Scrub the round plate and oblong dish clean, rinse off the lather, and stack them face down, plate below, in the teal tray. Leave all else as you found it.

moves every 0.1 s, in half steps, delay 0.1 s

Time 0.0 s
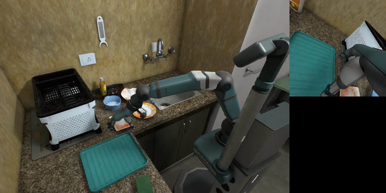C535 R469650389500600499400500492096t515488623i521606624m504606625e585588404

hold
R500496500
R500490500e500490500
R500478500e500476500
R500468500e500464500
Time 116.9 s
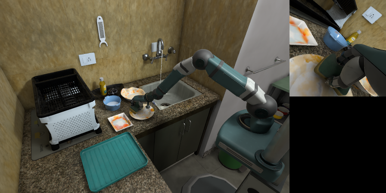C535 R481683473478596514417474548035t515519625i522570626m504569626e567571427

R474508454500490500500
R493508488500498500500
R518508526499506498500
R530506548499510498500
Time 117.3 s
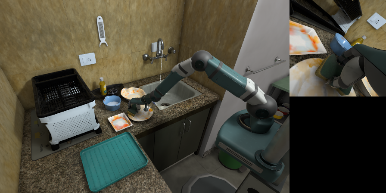C535 R477683466477596513414473544035t514519625i522570626m504569626e565571424

R530506548499510498500
R508508514500502500500
R486508476500494500500
R473508453499490498500
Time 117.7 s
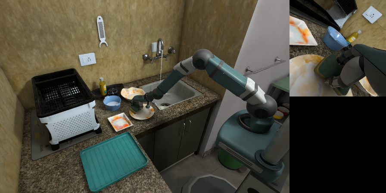C535 R481683473478596514417474548035t515519625i522570626m504569626e567571427

R473508453499490498500
R493508488500498500500
R517506528500506500500
R531506549499510498500
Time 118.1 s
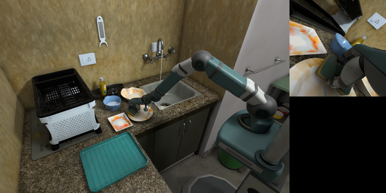C535 R477683466477596513414474544035t514519625i522570626m504569626e565571424

R530508548499510498500
R507508512499502498500
R487508477502494499500
R486508473
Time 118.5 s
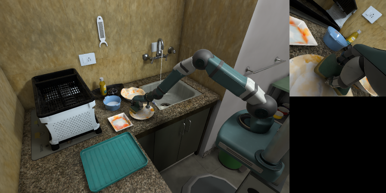C535 R481683473478597514417474549035t515519625i522570626m504569626e567571427

R496508488499498498500
hold
hold
R487508477500496500500
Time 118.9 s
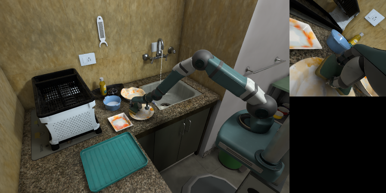C535 R479683470478597513415474546035t513520625i522570626m504569626e566571426

R479508463500492500500
R494508489499498498500
R517508528499506498500
R528508549499510498500
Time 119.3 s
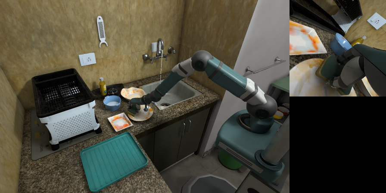C535 R477683466477596513414474544035t513520625i522570626m504569626e565571424

R530508548500508500500
R510508513500502500500
R486508476499494498500
R473508453499490498500
